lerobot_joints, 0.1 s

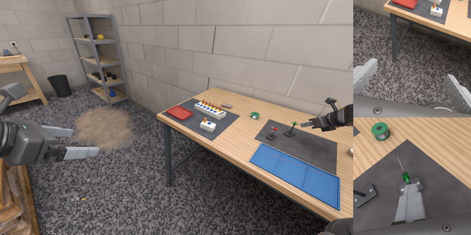R joints 56 90 -53 51 -51 18 -115, 444 -867 915, 69 -14 -71, -15 -99 5, 0. L joints 109 43 -71 134 -65 -2 -45, 472 95 1102, 45 -62 -64, -82 -57 -2, 110. Torso joints 629. Base. Camera 133 -33 1345, 78 -31 -54, -37 -93 0
{"right_j1.pos": 55.5, "right_j2.pos": 90.2, "right_j3.pos": -53.1, "right_j4.pos": 51.3, "right_j5.pos": -51.4, "right_j6.pos": 17.9, "right_j7.pos": -115.3, "right_grip.pos": 0, "left_j1.pos": 109.3, "left_j2.pos": 43.2, "left_j3.pos": -71.1, "left_j4.pos": 134.1, "left_j5.pos": -65.2, "left_j6.pos": -1.9, "left_j7.pos": -45.3, "left_grip.pos": 100, "t1.pos": 628.7, "forward.pos": 0.0, "left.pos": 0.0, "turn_left.pos": 0.0}

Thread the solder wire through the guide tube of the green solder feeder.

{"right_j1.pos": 55.6, "right_j2.pos": 90.1, "right_j3.pos": -52.9, "right_j4.pos": 51.2, "right_j5.pos": -51.7, "right_j6.pos": 17.8, "right_j7.pos": -115.6, "right_grip.pos": 22, "left_j1.pos": 109.3, "left_j2.pos": 43.2, "left_j3.pos": -71.1, "left_j4.pos": 134.1, "left_j5.pos": -65.2, "left_j6.pos": -1.9, "left_j7.pos": -45.3, "left_grip.pos": 100, "t1.pos": 628.7, "forward.pos": 0.2, "left.pos": 0.0, "turn_left.pos": 0.0}
